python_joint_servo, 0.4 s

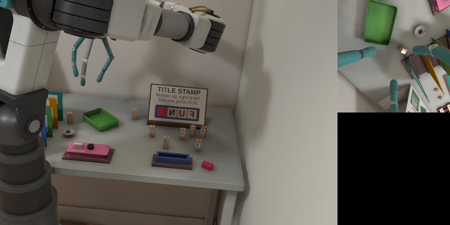R joints 77 14 -80 103 -96 94 116, 354 112 840, -17 9 -98, -86 48 20, 73, tips 0 -41 200, 38 22 200, -38 22 200. Torso joints 293. Base. Camera -484 -744 1358, 75 47 -47, 56 -82 7
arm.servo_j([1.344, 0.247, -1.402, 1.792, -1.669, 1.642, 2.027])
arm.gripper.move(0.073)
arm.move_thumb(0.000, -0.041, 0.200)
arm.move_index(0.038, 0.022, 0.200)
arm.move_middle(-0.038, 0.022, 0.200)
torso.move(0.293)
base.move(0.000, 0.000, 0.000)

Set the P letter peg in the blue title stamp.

arm.servo_j([1.258, 0.269, -1.432, 1.792, -1.638, 1.558, 1.307])
arm.gripper.move(0.039)
arm.move_thumb(0.000, -0.024, 0.200)
arm.move_index(0.024, 0.014, 0.200)
arm.move_middle(-0.024, 0.014, 0.200)
